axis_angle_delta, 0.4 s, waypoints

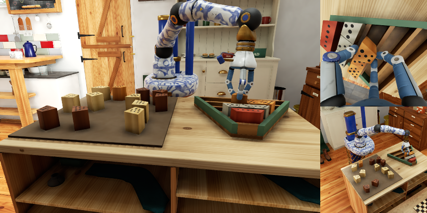R 573 347 100, 13 -7 -99, -99 10 -13, 33, tips 0 -47 147, 11 8 147, -10 8 147. Base. Camera 1318 192 285, -94 -16 -30, -17 99 -2

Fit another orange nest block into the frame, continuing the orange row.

position: 0.5 0.0 -0.9; rotation: 0.14 0.99 0.00 3.8; gripper: 1.7; thumb: 0.0 1.0 -0.3; index: -0.1 -1.0 -0.1; middle: 0.1 -0.9 -0.2
base: 0.0 0.0 0.0
